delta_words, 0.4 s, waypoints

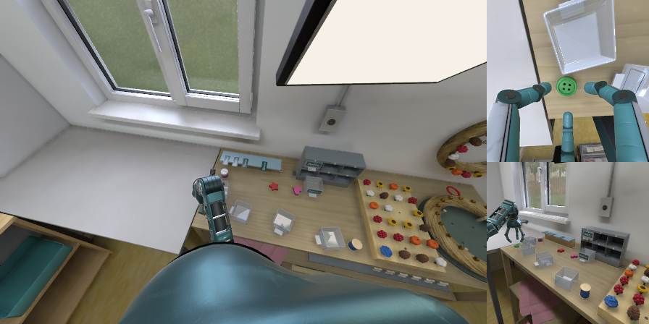R -153 709 330, 1 100 -1, 70 -1 -71, 61, tips 0 -39 153, 34 19 153, -34 20 153. Base. Camera 765, 0 78 62, 100 0 0

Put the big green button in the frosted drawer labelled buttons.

R left 1 down 39 away 2 tipaway 0 open 1t500500500i500500500m500500500 B500500500
